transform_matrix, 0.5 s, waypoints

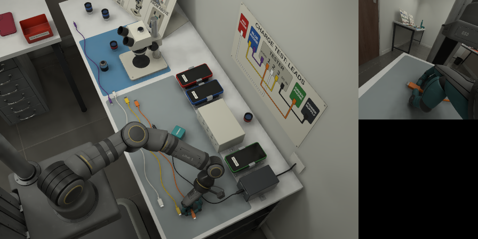R 412 -166 -2, -8 -43 -90, -99 13 3, 2, tips 15 27 90, 16 48 92, 6 37 55. Base. Camera 221 -449 1300, 22 45 -87, 90 -43 0
matrix: -0.104 -0.991 -0.085 0.412 -0.892 0.131 -0.433 -0.166 0.440 0.031 -0.897 -0.002; gripper: 0.002; thumb: 0.015 0.027 0.090; index: 0.016 0.048 0.092; middle: 0.006 0.037 0.055
base: 0.000 0.000 0.000

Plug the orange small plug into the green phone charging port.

matrix: -0.096 -0.992 -0.083 0.412 -0.893 0.123 -0.432 -0.162 0.439 0.033 -0.898 0.047; gripper: 0.000; thumb: 0.016 0.036 0.086; index: 0.017 0.039 0.087; middle: 0.006 0.038 0.053
